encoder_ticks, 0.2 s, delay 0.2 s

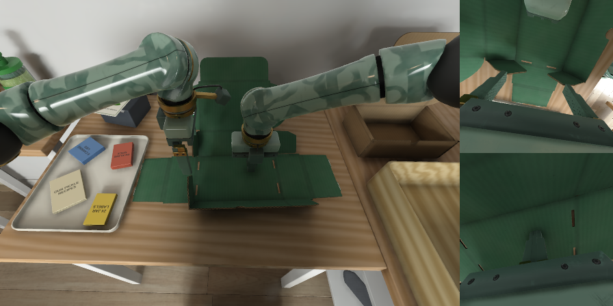R joints 108 13 -123 90 118 -69 89, 498 -59 15, 0 1 -100, 2 -100 -1, 0. L joints 86 27 -75 102 124 -126 28, 480 96 117, -1 0 -100, -100 -2 1, 110. Torso joints 262. Base. Head 0 52. Camera 170 0 491, 62 0 -78, 0 -100 0
3280,2200,651,3071,3391,1262,3066,0,3032,2354,1194,3208,3457,618,2368,110,262,0,0,2048,2048,2636

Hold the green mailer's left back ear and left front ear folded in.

3264,2196,644,3057,3371,1274,3062,0,3030,2314,1196,3072,3501,600,2294,110,262,0,0,2048,2047,2636
